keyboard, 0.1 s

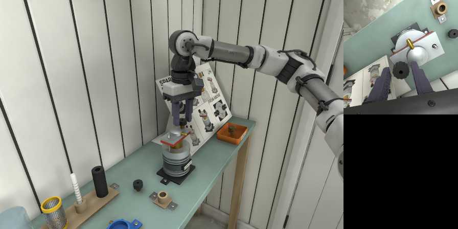R 29 271 570, 0 100 0, -80 0 -60, 38. Camera 445, -1 41 91, 100 2 0

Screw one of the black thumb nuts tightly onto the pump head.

> q2
